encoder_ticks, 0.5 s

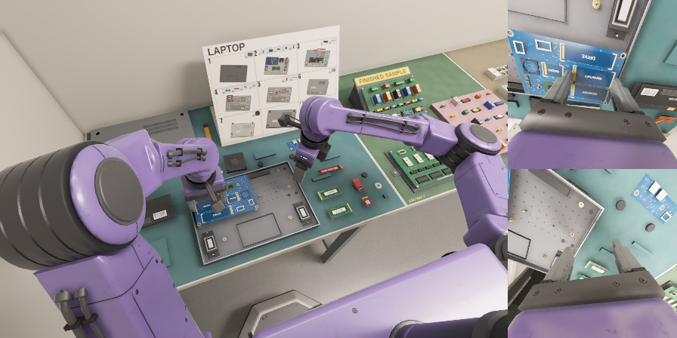R joints 78 39 103 107 -56 -121 -115, 468 -111 72, 0 0 -100, 68 -73 0, 72. L joints 144 8 17 111 -17 -44 44, 465 171 44, 0 0 -100, 0 100 0, 71. Torso joints 722. Base. Camera 123 174 712, 50 -19 -84, -33 -95 2
2934,2488,3218,3266,1406,675,742,72,3681,2142,2246,3316,1855,1545,2551,71,722,0,0,2048

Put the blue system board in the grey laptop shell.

2933,2488,3218,3266,1406,675,742,72,3667,2143,2244,3309,1854,1554,2549,66,722,0,0,2048
